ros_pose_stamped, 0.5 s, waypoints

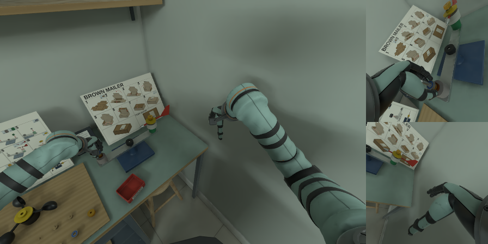R 453 -215 302, -1 0 -100, 100 -2 -1, 81, tips 13 -10 103, 18 89 104, 3 90 105. L 546 263 147, 0 0 -100, -100 8 0, 23, tips 13 -18 105, 20 -54 105, 5 -54 105. Base. Camera 101 -17 685, 71 -15 -68, -20 -98 1
right_pose: {position: {x: 0.4526, y: -0.2151, z: 0.3021}, orientation: {x: -0.716, y: -0.699, z: 0.000, w: 0.003}}
right_gripper: {position: 0.0806}
right_thumb: {thumb_x: 0.0127, thumb_y: -0.0104, thumb_z: 0.1033}
right_index: {index_x: 0.0178, index_y: 0.0890, index_z: 0.1043}
right_middle: {middle_x: 0.0034, middle_y: 0.0896, middle_z: 0.1053}
left_pose: {position: {x: 0.5456, y: 0.2632, z: 0.1469}, orientation: {x: -0.679, y: 0.734, z: -0.002, w: 0.002}}
left_gripper: {position: 0.0227}
left_thumb: {thumb_x: 0.0127, thumb_y: -0.0184, thumb_z: 0.1046}
left_index: {index_x: 0.0201, index_y: -0.0535, index_z: 0.1054}
left_middle: {middle_x: 0.0052, middle_y: -0.0538, middle_z: 0.1054}
base: {forward: 0.0000, left: 0.0000, turn_left: 0.000}

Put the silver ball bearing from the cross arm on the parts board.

right_pose: {position: {x: 0.4526, y: -0.2152, z: 0.3021}, orientation: {x: -0.716, y: -0.699, z: 0.001, w: 0.003}}
right_thumb: {thumb_x: 0.0126, thumb_y: -0.0103, thumb_z: 0.1033}
left_pose: {position: {x: 0.5454, y: 0.2632, z: 0.1469}, orientation: {x: -0.679, y: 0.734, z: -0.001, w: 0.002}}
left_gripper: {position: 0.0091}
left_thumb: {thumb_x: 0.0137, thumb_y: -0.0282, thumb_z: 0.1027}
left_index: {index_x: 0.0195, index_y: -0.0477, index_z: 0.1038}
left_middle: {middle_x: 0.0053, middle_y: -0.0477, middle_z: 0.1035}
base: {forward: 0.0001, left: 0.0001, turn_left: 0.000}
